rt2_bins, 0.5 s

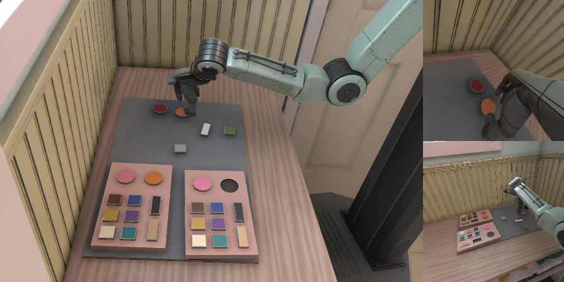R 616 -191 35, 0 0 -100, 17 -98 0, 31, tips 21 22 131, 21 91 132, 8 52 89, -14 49 79. Camera 782 713 706, -21 -73 -65, -98 20 9

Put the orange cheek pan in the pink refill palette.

0 128 129 109 128 128 128 194 128 131 126 128 125 126 128 128 128 128 128 128
